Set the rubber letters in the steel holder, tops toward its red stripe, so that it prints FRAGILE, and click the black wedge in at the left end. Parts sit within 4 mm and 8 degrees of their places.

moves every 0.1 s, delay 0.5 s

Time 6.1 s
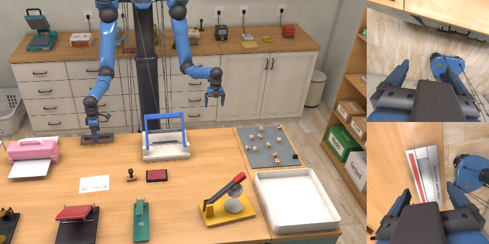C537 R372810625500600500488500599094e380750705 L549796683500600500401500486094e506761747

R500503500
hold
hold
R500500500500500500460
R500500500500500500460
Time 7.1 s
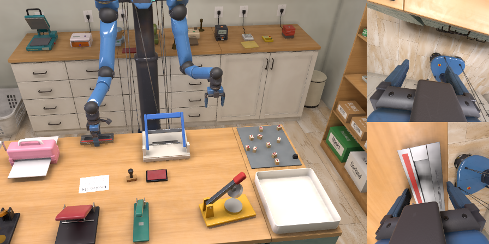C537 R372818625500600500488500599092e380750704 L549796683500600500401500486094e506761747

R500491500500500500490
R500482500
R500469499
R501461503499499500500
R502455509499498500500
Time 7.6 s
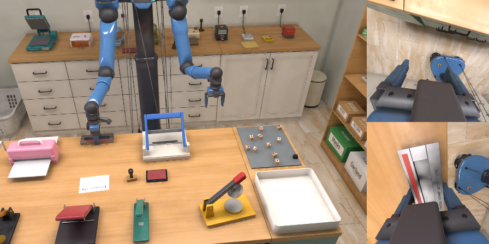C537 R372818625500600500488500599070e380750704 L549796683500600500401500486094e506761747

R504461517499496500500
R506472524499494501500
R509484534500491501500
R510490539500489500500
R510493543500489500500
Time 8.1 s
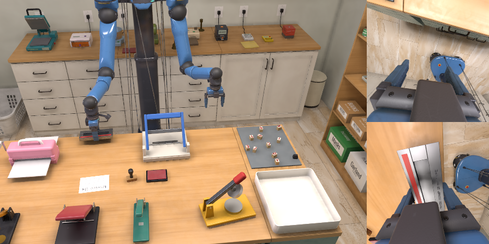C537 R372808626500600500487500599070e380751705 L549796683500600500401500486094e507761747

R510494545500489500500
R511494545499489500500
R511495545499489500500
R510495545500488500500
R510495544500488500500
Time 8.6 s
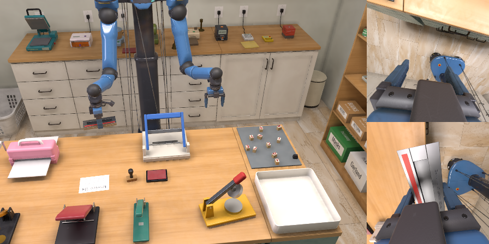C537 R376800642500600500471500596070e382758718 L549796683500600500401500486094e506761747

R511495544500489500500
R511495545500489500500
R510495545500488500500
R510495545500488500500
R511495544500489500500
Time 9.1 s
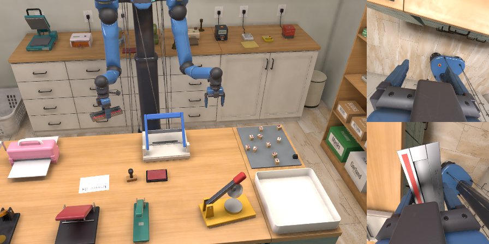C537 R382799666500600499451501587070e384764741 L549796683500600500401500486094e506761747

R510495542500490500500
R508495536501491500500
R507495529501493500500
R505496519500495500500
R503496511500497500500
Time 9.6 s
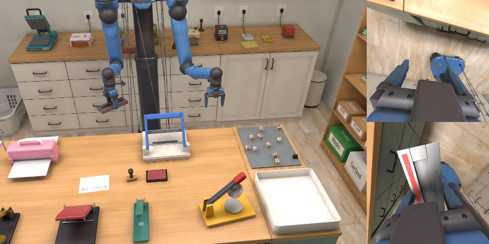C537 R387800690500600499433501574070e385764765 L549796683500600500401500486094e506761747

hold
R500494501
hold
hold
R501494501
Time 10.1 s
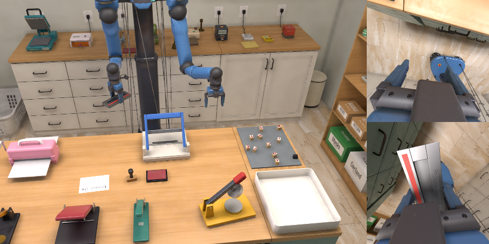C537 R391800705500600499423501564070e381760783 L549796683500600500401500486094e506761747

B500501500
B502505501
B505510503
B507515504
B509520505
B511526506
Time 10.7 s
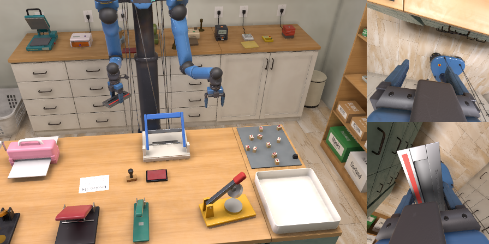C537 R391800706500600500423501564070e381760783 L549796683500600500401500486094e506761747

B514530507
B516535508
B517539509
B519543510
B521547512
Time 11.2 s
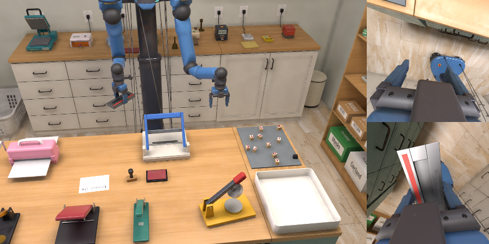C537 R400800703501600500422501563070e388760781 L558796683500600500401500485094e513761746

B522551513
B524554513
B525557513
B526560514
B527562515
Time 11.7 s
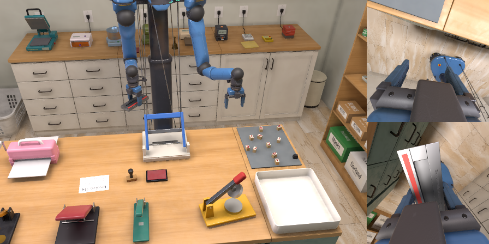C537 R425800696501600500420501560070e409760774 L583796681500600500402500481094e536761743

B528564516
B529565516
B529566516
B529567516
B529568516
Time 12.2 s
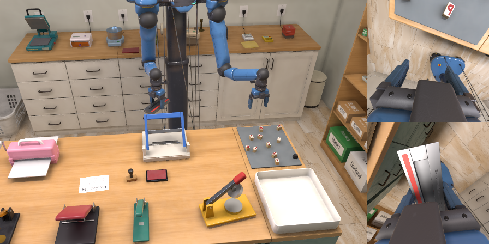C537 R462800686501600500417501556070e441760764 L622796680500600500403500476094e569761739

B529567516
B529566516
B529565515
B528563515
B527562515
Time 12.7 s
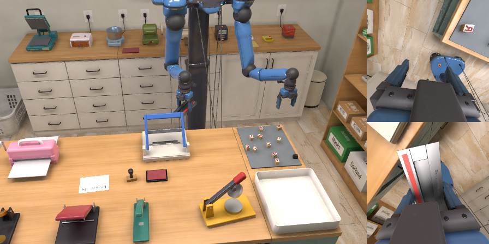C537 R507800678500600500414501551070e480760754 L666796681500600500404500470094e610761737

B526560515
B526558514
B524554513
B522551512
B521547511
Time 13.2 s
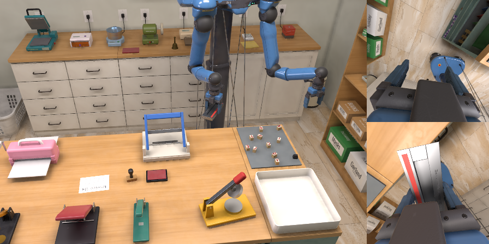C537 R551800672500600500411500545070e520760747 L710797685500600500406500465094e650761738

B520543510
B518539510
B515535509
B513531507
B511526506
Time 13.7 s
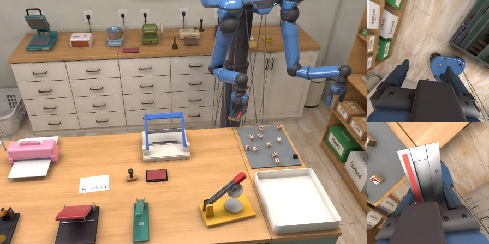C537 R588800670500600500409500541070e554760742 L746797691500600500408500460094e685761740

B510521505
B507515504
B505510502
B502505501
hold
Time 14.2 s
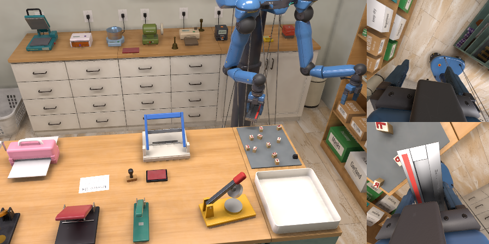C537 R613800669500600500407500538070e578760740 L770797695500600500410500457094e708761743

hold
hold
hold
hold
R500494499
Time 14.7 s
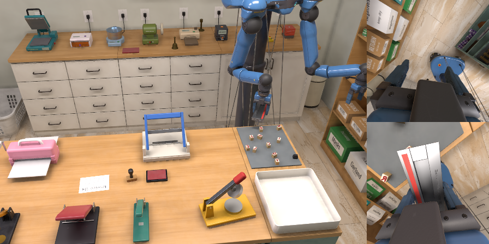C537 R620800669500600500407500537070e586760740 L777797697500600500410500456094e717761744

R497494497500499500500
R492494492500497500500
R487494486500496500500
R482494478499494500500
R478495472499492501500
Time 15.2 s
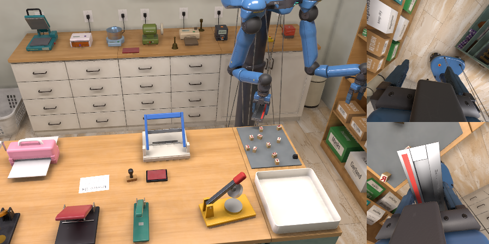C537 R620800669501600500407501537070e586760740 L777796697500600500410500456094e717761744

R475494468500491501500
R473494467500490501500
R472494466499490501500
R473494467499491501500
R473493467499491501500
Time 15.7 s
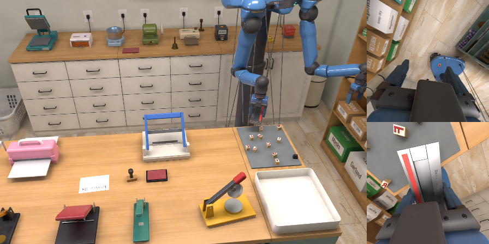C537 R613800661501600500404501528070e592761737 L777796697500600500410500456094e717761744

R473493467499490500500
R474493467499490500500
R474493466500491501500
R473492466500491501500
R473492466499490501500
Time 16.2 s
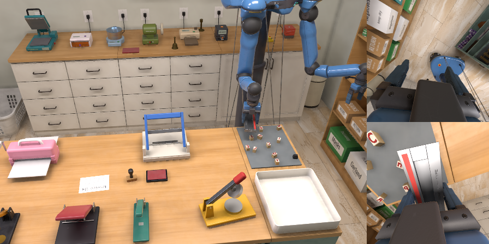C537 R598800643500600500400500510070e599765721 L777796697500600500410500456094e717761744

R473494467499490501500
R474496467499490500500
R474499467499490500500
R474503467499491501500
R477507470499492501500
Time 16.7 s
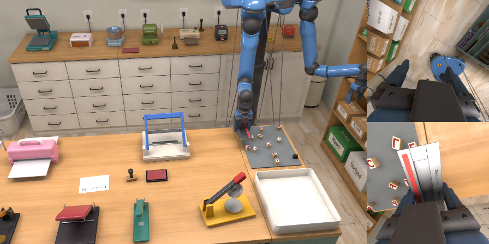C537 R583800624500600501400501490070e597764701 L777796697500600500410500456094e717761744

R481510474499493500500
R487511482499495500500
R492510489499497500500
R497509495
R500507499499499501500
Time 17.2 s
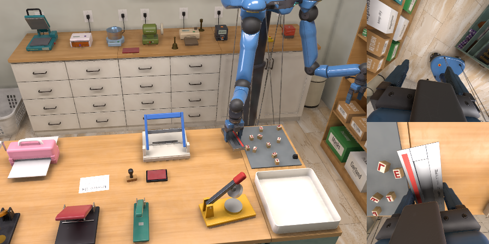C537 R568804606500600501404500472070e591759684 L777796697500600500410500456094e717761744

R502503501
R502500501
R501498500
R501498501
R501497501
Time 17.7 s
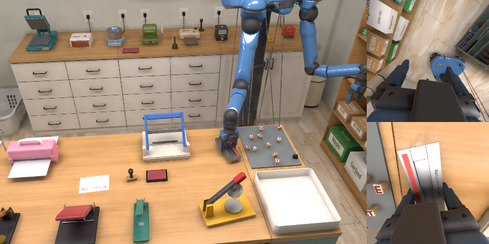C537 R562814599500600500406500465070e587756675 L777796696500600500410500456094e717761744

R501497501
hold
hold
hold
R501500501500500500514
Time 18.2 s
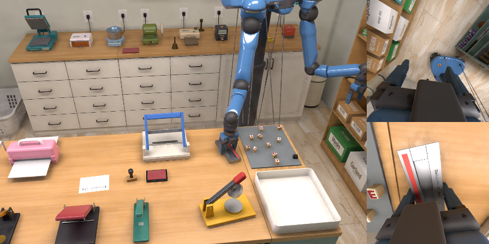C537 R562818599500600500406500465070e587756675 L777796696500600500410500456094e717761744

hold
hold
hold
R500501501
R500496501
R500491501
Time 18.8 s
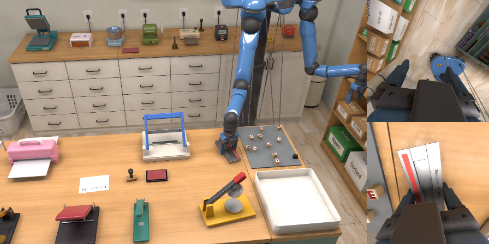C537 R562818599500600500406500465070e587755675 L777796697500600500410500456094e717761744

R500484501
R500480501
R500481500
R500485500
R500490500
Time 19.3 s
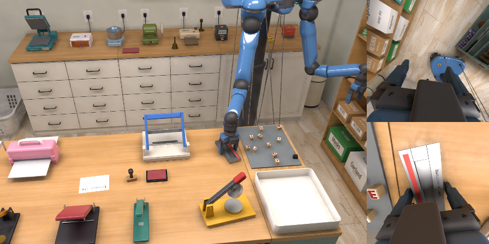C537 R563817599500600500406500465084e587755675 L777797697500600500410500456094e717761744

R500495500
R500498500
hold
hold
R500498500500500500460
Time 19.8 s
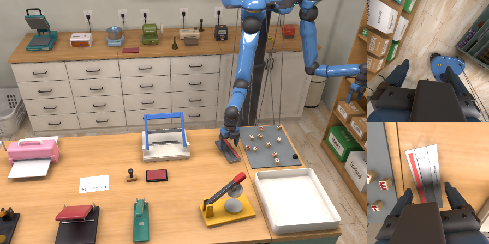C537 R563808599500600500406500465084e587755675 L777796697500600500410500456094e717761744

R500496500500500500460
R500494500500500500460
R501492501500501500466
R505492504500504500500
R512492507500507500500
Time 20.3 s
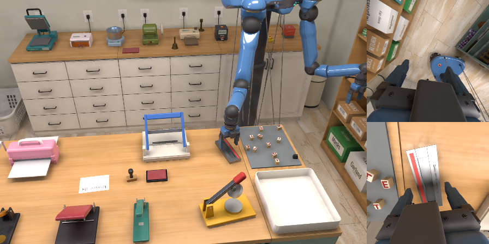C537 R563807599500600500406500465084e587755675 L777796697500600500410500456094e717761744

R522494513500513500500
R531496518500518500500
R539498523500523499500
R544499525500526499500
R547500526500527500500
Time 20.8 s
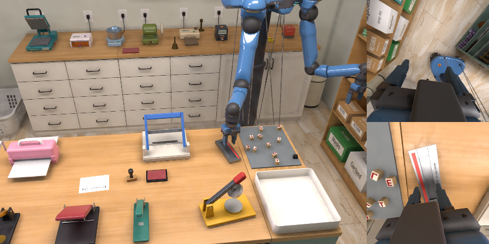C537 R564804600500600500405500469042e587756675 L777796697500600500410500456094e717761744

R547500527500528500500
R547500527500528499500
R546500525500528499500
R541501523500525499500
R535502520500521499500
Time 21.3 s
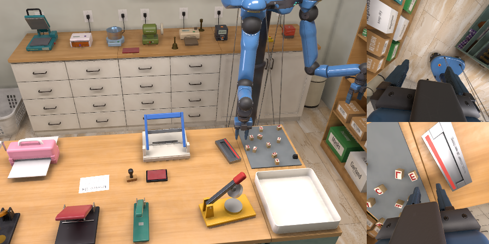C537 R584802611500600500400500508042e594761687 L777796697500600500410500456094e717761744

R525504514500515499500
R516506509501510499500
R508507504
R503508501500501499500
R500506500
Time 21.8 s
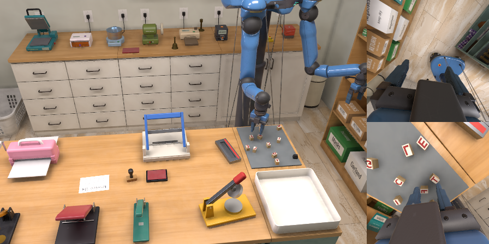C537 R608802624499600499416500555042e600764700 L777796697500600500410500456094e717761744

R500504501500500500500
hold
R500500500
hold
hold
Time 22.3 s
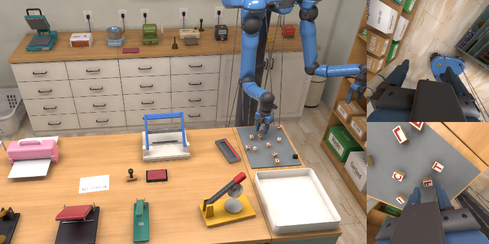C537 R615806628500600500424500565042e601764704 L777796697500600500410500456094e717761744

R499505500
R499509500
R500513500
R500514499
R500510500
R500505500
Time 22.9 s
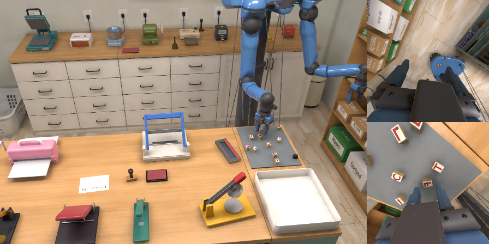C537 R615807628500600500424500565042e600764705 L777796697500600500410500456094e717761744

hold
hold
hold
hold
R500500500500500500460
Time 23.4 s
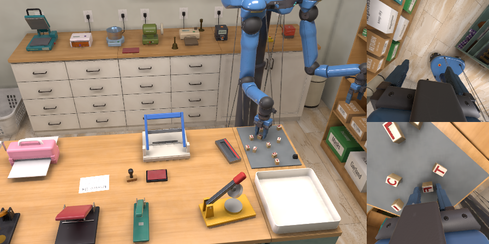C537 R614813627500600500424500565042e600765705 L777796697500600500410500456094e717761744

R500500500500500500460
R500499500500500500460
R500499500500500500464
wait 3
R499496500
R499491500
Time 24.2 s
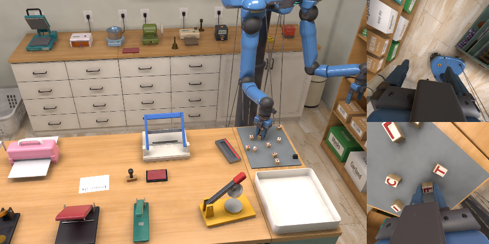C537 R615813627500600500424500565025e600765706 L777796697500600500410500456094e717761744

R500485500
R499480499500499500500
R495478496500497500500
R489480491500493500500
R480484482500487500500
R472488474500482500500
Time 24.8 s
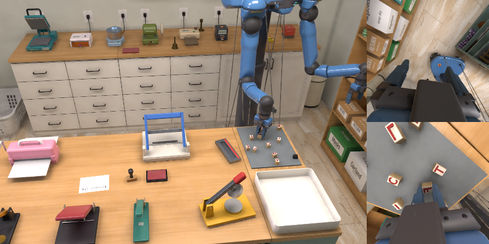C537 R614811627500600500424500565025e600764705 L777796697500600500410500456094e717761744

R464494468501477501500
R459498464500474501500
R458500462500472501500
R458500461500472501500
R457499462499472501500
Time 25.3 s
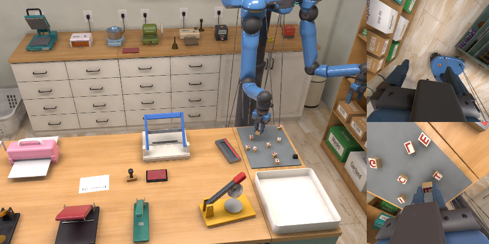C537 R608800622501600499415501553025e600764700 L777796697500600500410500456094e717761744

R458499463499473500500
R463499466499475500500
R468500471499479501500
R477501479500485501500
R486502487500490501500
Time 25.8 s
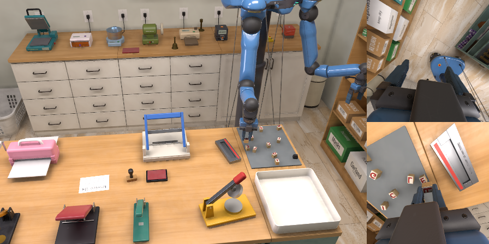C537 R585799601500600501400500505025e596759681 L777796697500600500410500456094e717761744

R494505494499495501500
R499507498
R500508500
R500508500
R500507501
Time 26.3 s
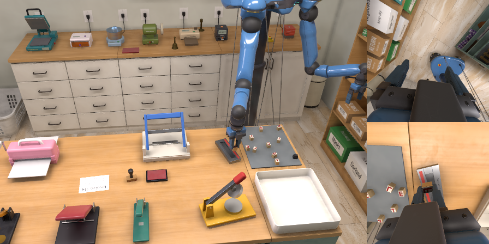C537 R568800586500600501405501468025e587750664 L777796697500600500410500456094e717761744

R500504500
R500502500
hold
hold
hold
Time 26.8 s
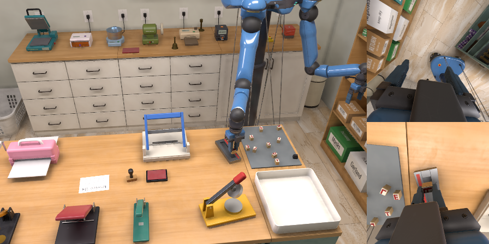C537 R567804585500600500406500465025e587749663 L777796697500600500410500456094e717761744

R501503500
R501507499
R501509499500499500500
R500509499
R500508500
R500507500
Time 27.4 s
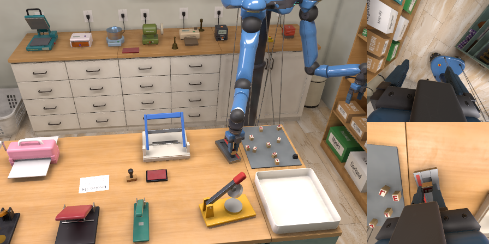C537 R567805585500600500406499465025e587749663 L777796697500600500410500456094e717761744

R500507501
R500506500
R501505498
R502502496
hold
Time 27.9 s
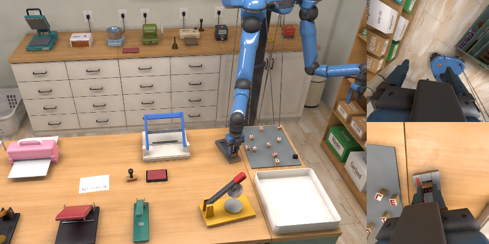C537 R568810585500600500407500464025e587749663 L777796697500600500410500456094e717761744

hold
R501499498500500499517
hold
hold
hold
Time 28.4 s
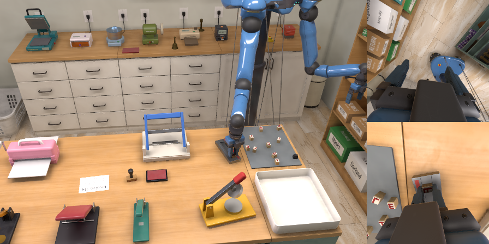C537 R568812585499600500406499465025e587748662 L777796697500600500410500456094e717761744

hold
hold
R499499501
R499496501
R500493501
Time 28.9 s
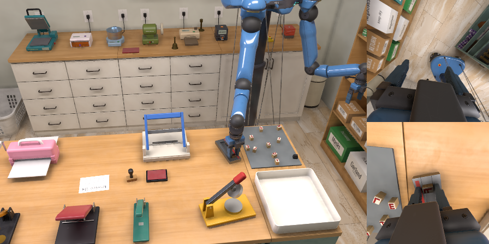C537 R568812584500600500406500465042e587748661 L777796697500600500410500456094e717761744

R500488500
R501484501
R506482504
R512483509
R521486517
